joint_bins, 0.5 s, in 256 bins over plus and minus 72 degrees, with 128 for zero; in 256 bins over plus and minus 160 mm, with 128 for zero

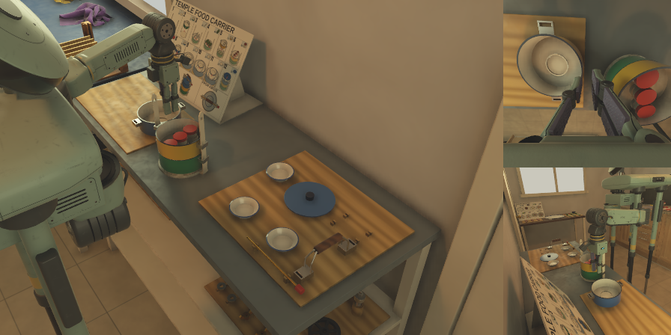R joints -87 99 84 76 82 98 7, 625 442 902, 0 -1 -100, 4 -100 1, 16. Torso joints 614. Base. Camera 36 -776 1742, 46 63 -63, 80 -59 0

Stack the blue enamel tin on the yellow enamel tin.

129 126 130 126 130 126 132 35 128 128 128 128
